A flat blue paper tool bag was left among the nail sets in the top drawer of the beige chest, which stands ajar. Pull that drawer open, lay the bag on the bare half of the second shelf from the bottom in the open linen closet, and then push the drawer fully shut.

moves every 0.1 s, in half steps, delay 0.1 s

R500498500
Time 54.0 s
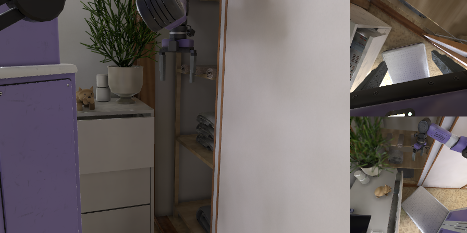C511 R503529562500600500590500456110e490471479

R498500500
R496504496500498500500
R494512490502496500500e484496486
R488522484504494502500e471494477
R483530479504490502500e461490471
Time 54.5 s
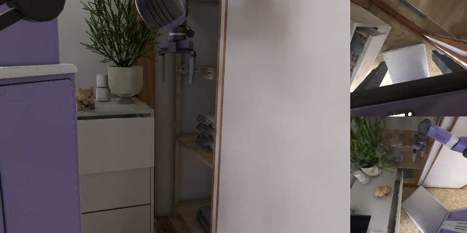C511 R502530561500600500591501458110e489471477

R475538473504488502500e453488467
R465544469506486502500e441486462
R457546469508484502500e431484462
R447546470510484502500e421480464
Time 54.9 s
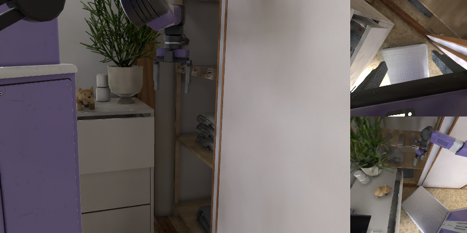C511 R497539555498600504594504466110e479468470

R435546474510482502500e415480468
R427544478512482502500e411478473
R422538484512484502500e411478479
R420532492512486502500e412478488
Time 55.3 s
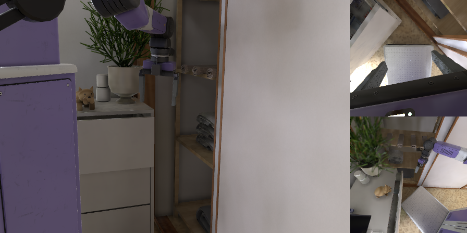C511 R483549550495599511598507479110e461464463

R424524500514486502500e418480494
R430518506514488502500e428482498
R438512510512490500500e440484500
R452506511508492500500e454488503
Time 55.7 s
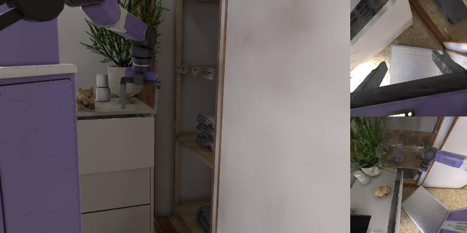C511 R466555549492598520599510490110e443460461

R466502509506496500500e468490503
R482500505504498500500e482494501
hold
hold
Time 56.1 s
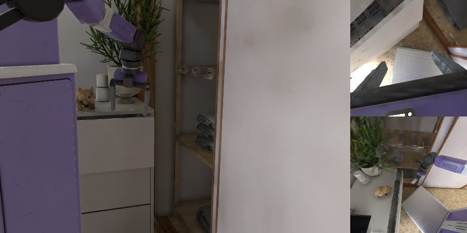C511 R458556551492597524599510495110e435457462

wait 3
R502498498
hold
hold
R476496503498496500495
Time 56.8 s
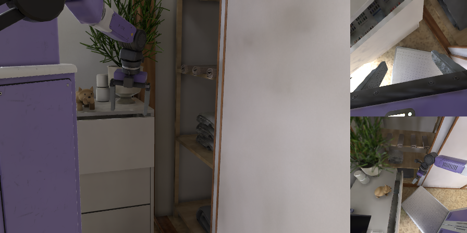C511 R459556551491597524599510495110e435457461

R448494507498492498487
R424490508498490496500
R408488509496488496492
R400488513496486498500
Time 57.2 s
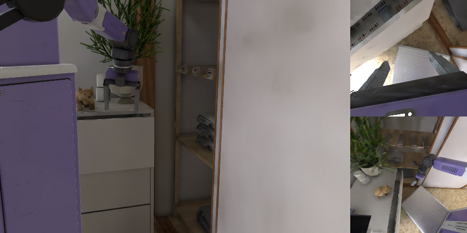C511 R446555552492597522600508501089e428455462

R400490513496486498490
R401490519496484496500
R403488529496482496489e451502531
R409488541494482496500e453514543
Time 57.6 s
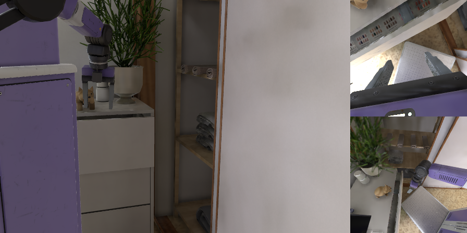C511 R427553555492598519599506510079e422454465

R416488554494482494490e461526551
R426488562496480494500e468534557
R434490562496480496496e472534559
R451492549496484496500
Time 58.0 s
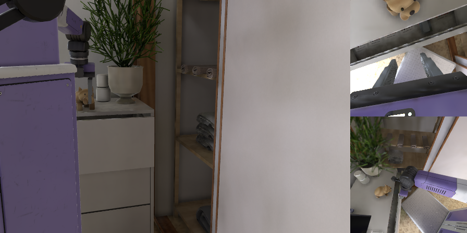C511 R406551568495599514596501526054e411460479

R469494533498490498500
R486496516
R496496504
hold
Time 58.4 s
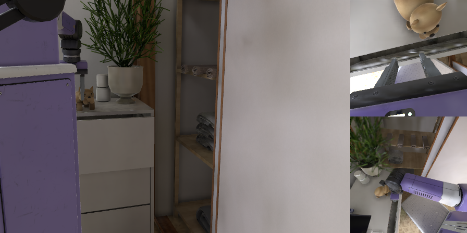C511 R400550574496599512595500532054e409462483

hold
R498524506506498502500
R496552512512498504500
R496566516514500504500
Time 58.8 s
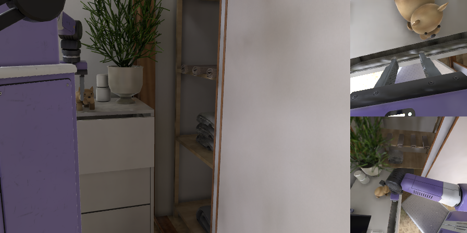C511 R400554575495599515594500533054e412464483

R496568514512502504500
R498564508508500502500
R500556502504500502500
R500552500
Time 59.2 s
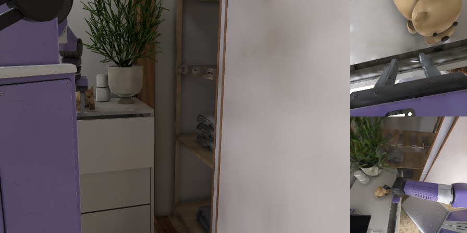C511 R399569577493597522594500533054e416469486

R502550496
R504532486
R509512474
R513502462
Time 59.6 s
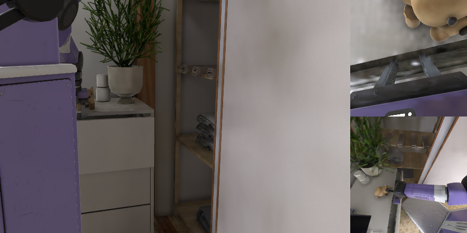C511 R399577576492597522595500533054e418471487

R517500450
R526500423e509468448
R531500411
R531502405
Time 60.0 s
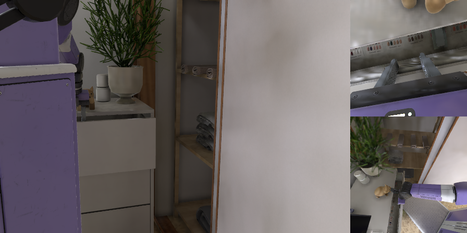C511 R402577568492597524594500533054e420467480

R531502405
R531502403
R531502403
R531502403
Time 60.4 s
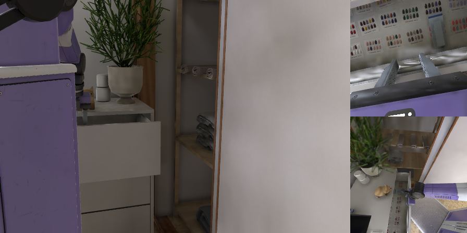C511 R409577549492597524595500533054e427458465

R531502405
R526502419
R520502437
R511502458
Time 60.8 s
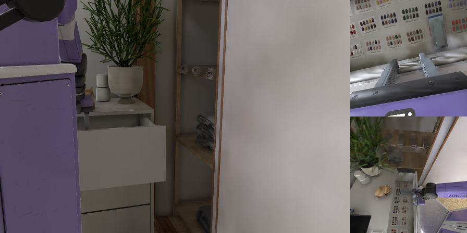C511 R414577535492597524595500533054e432452458

hold
hold
hold
R514506504486500496500
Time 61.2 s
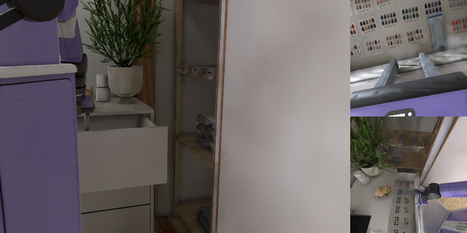C511 R415577531492597524595500533054e433450457

R527510525476500491500
R539514553470500489500
R540516565466500489500
R548528567466500489500
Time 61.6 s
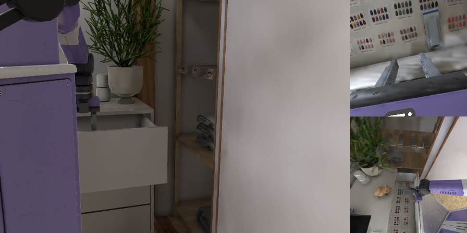C511 R422581541499600503594500533054e428463469

R552544562468500489500
R552558556472500491500
R553570548476500493500
R551574539480500493500
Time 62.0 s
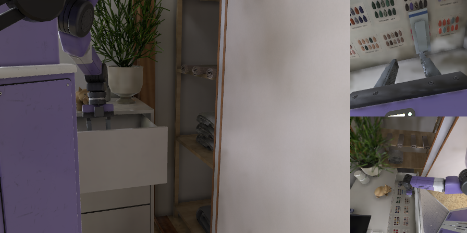C511 R432591552505599484594500533054e429476487

R545570535482500493500
R535554527488502496500
R523534519492502498500
R510516508496500500500
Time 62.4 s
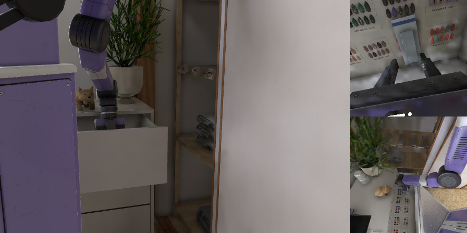C511 R441606559510596472595500532054e437488511

R504504504
hold
hold
R502516494
R506534488
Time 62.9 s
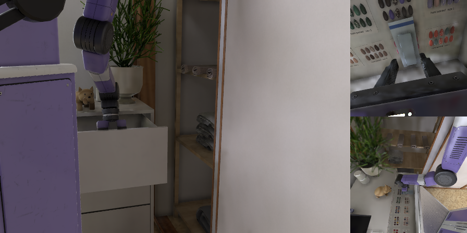C511 R441607559510595472595500533054e438489512

R506540488
R504536490
R504526494
R502518498
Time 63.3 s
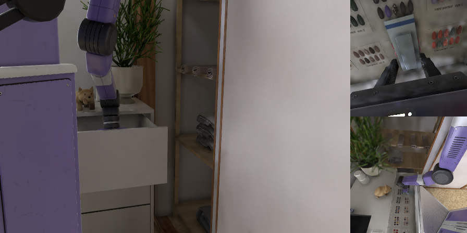C511 R443615557510595471595500533054e441490515

R500516500
R500514500
hold
R500500498
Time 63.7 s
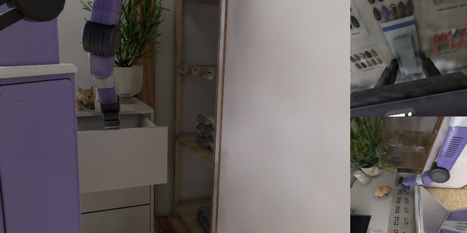C511 R443619557510595472595500533054e442491519

hold
R500500498500500500497
hold
R500500498500500500497
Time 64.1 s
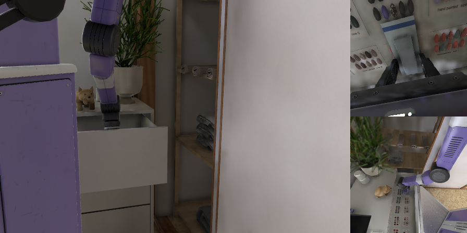C511 R443619557510595472595500532051e442491519

hold
R500500500500500500497
hold
R500500500500500500497
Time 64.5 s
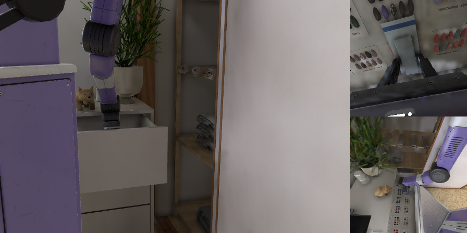C511 R443619557509595472595500533046e442491519

hold
R500500498500500500497
hold
R500500498500500500497
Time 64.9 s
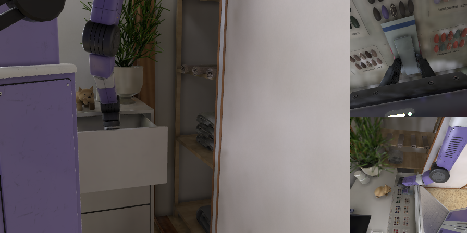C511 R443619557509595472595500532040e442491519

hold
R500500498500500500497
hold
R500500498500500500497
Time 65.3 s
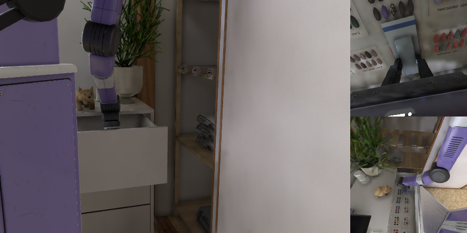C511 R443619557509596472595500532034e442491518

hold
R500500500500500500497
R500500500500500500497
R500500500500500500497
hold
R500500498500500500497
hold
R500500498500500500497
R498488502e488496496
R498466506
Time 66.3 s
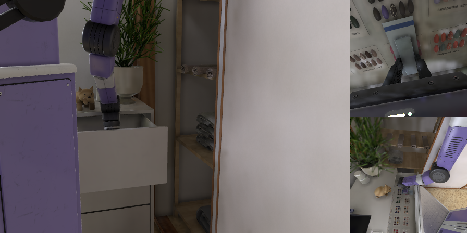C511 R443619557509595472595500533032e442491518

R498442508504496500497
R502424506512490504500
R504410504518484507500
R508398502522480509500
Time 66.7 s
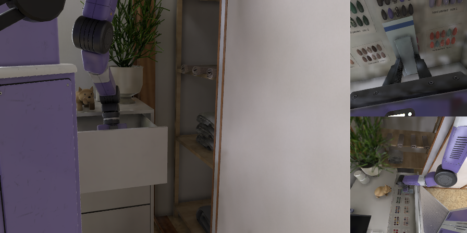C511 R442608558509597476593501536031e437488509

R510392502526478511500
R512390502526476513500
R514392504524476513500
R520394507522476513500
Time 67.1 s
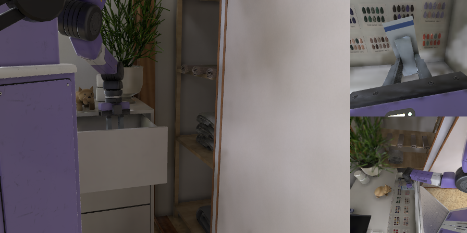C511 R444585559502600495587500550031e434478487

R540406515514476510500
R567428524504478502500
R589454531494480494500e535534535
R599476535486482488500e536548561
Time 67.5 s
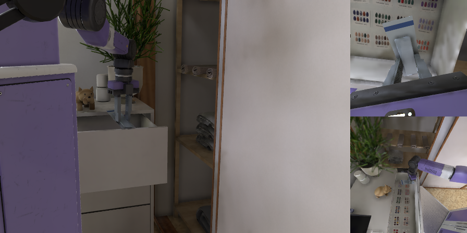C511 R453566562496600505577500564031e440475479

R605488535482482483500e540548571
R609492531482482483497
R609492529484480484500
R609494525488476484500
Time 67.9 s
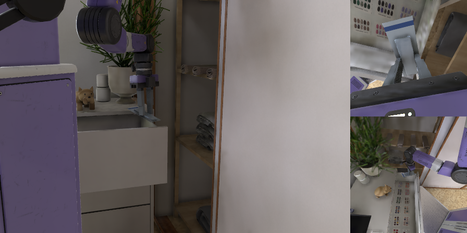C511 R476562570506600494567500574031e449484492

R609496521490470486500
R612498517492468488500
R610498517494468488500
R608500515494466488500
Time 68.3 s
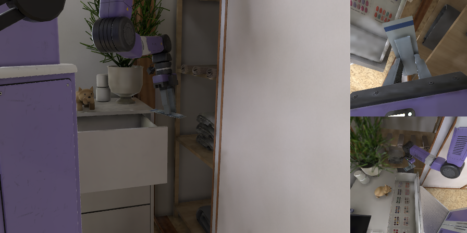C511 R503562575519597489547501588031e457490505

R594500511496470490500
R568498508498478492500
R540498503500488494500
R516498502500494496500
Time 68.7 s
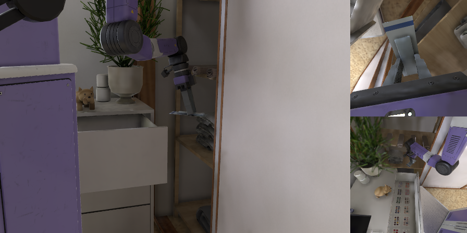C511 R520562577527596491530501595031e460491510

hold
hold
hold
R500500500
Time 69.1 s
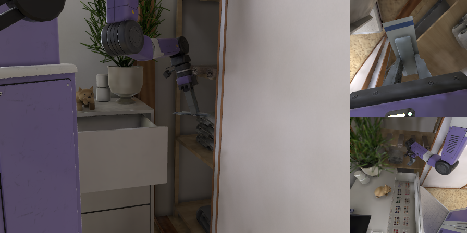C511 R522562578528595491528501596031e460491510

R500508500e498510500
R500520500e498522500
R500530500e498534500
R500538500e500540500
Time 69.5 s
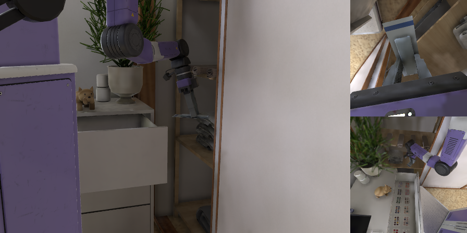C511 R522566578529595491528500596031e460493510

R500546500e500542500
R500550500e500542500
R500544498e500542500
R498538498e500542498
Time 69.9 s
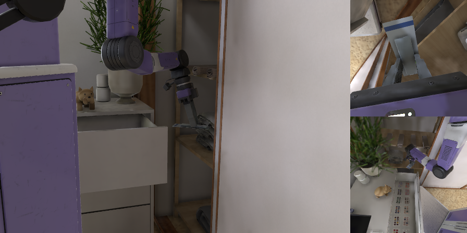C511 R522576578529595491528500596031e460502510

R498538500e500542498
R500540500e500542500
R500540500e500542500
R500540500e500542500
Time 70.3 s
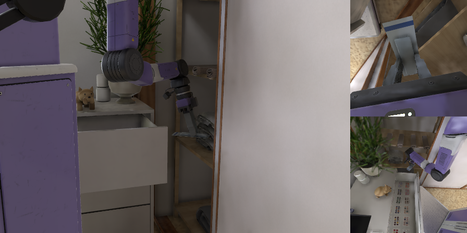C511 R522587578529595491528500596031e460514510

R500540500e500542500
R500538500e498542500
R500540498e498542500
R500540498e500542498
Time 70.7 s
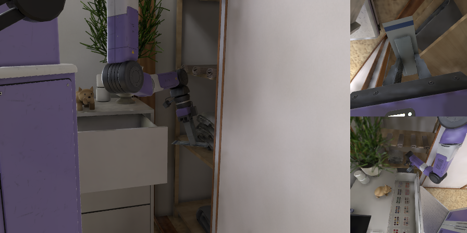C511 R522596578529595491528500596031e460523510

R500540500e500542498
R500538500e500542500
R500540500e500542500
R500540500e500542500
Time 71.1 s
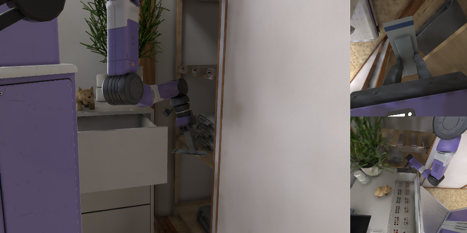C511 R522605578529595491528500596031e460532510

R500536500e500542500
R500528500e500542498
R500518500e500532498
R500508500
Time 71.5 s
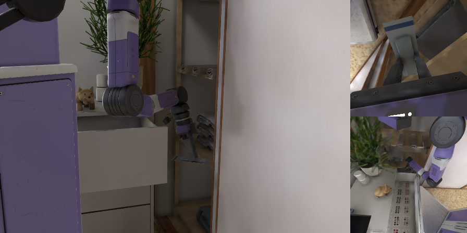C511 R522612578529595491528500596031e460539510

hold
hold
hold
R526500497502498500500
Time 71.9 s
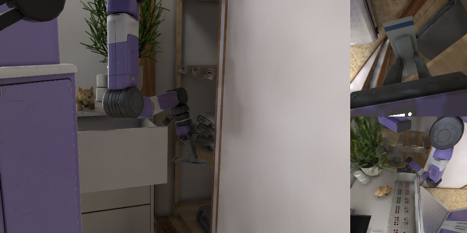C511 R522612578529595491528500596031e460541510

R554500494502494500500
R576502494
R586502498500498500500
R588502504
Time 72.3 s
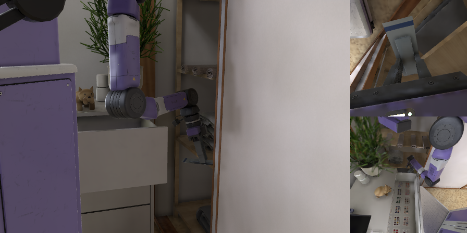C511 R537613577528596493525500597031e462542517

R588504504
R590504507
R590502507
R590502507
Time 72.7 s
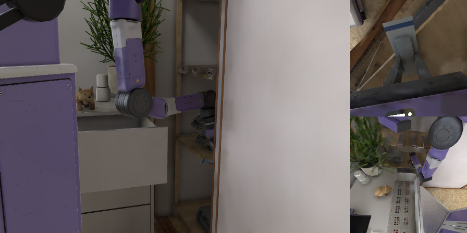C511 R554614579528596493525500597031e466543530

R590502505
R590502507
R588502506
R580502504
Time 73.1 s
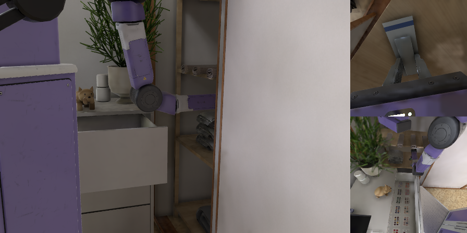C511 R575615580528596493525499597031e478539555

R570502504
R550502503
R530502501
R520504499
